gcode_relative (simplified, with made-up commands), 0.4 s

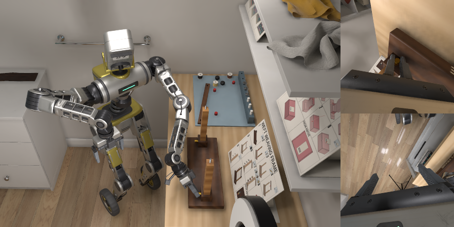R 376 -275 288, 0 0 -100, 0 100 0, 110. L 660 4 56, 67 18 -72, -68 54 -50, 14. Base. Camera 1310 -661 1437, -58 45 -68, 61 79 0

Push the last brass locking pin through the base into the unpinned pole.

T2 G91 G1 X-0.5 Y-1.1 Z0.8 A0.0 B0.0 C0.0 S31.5
